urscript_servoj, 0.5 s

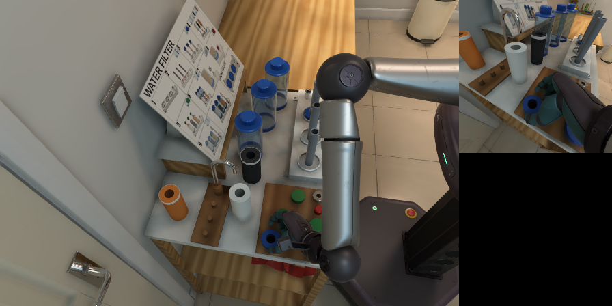R joints -10 85 53 91 69 -94 17, 509 247 49, 52 9 -85, 17 -98 0, 38, tips 15 10 124, 15 83 125, 6 44 73, -10 41 65, -22 39 59. Torso joints 799. Base. Camera 484 546 868, 19 -54 -82, -98 -20 -9
servoj([-0.1697, 1.4783, 0.9274, 1.5954, 1.2006, -1.6324, 0.2929])
rq_move(154)
set_thumb([0.015, 0.010, 0.124])
set_index([0.015, 0.083, 0.125])
set_middle([0.006, 0.044, 0.073])
set_ring([-0.010, 0.041, 0.065])
set_little([-0.022, 0.039, 0.059])
set_torso([0.799])
set_base([0.000, 0.000, 0.0000])

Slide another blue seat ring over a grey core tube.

servoj([-0.1833, 1.5189, 0.8997, 1.5652, 1.1777, -1.6075, 0.3109])
rq_move(184)
set_thumb([0.015, 0.018, 0.124])
set_index([0.015, 0.075, 0.125])
set_middle([0.006, 0.044, 0.074])
set_ring([-0.010, 0.040, 0.066])
set_little([-0.021, 0.039, 0.059])
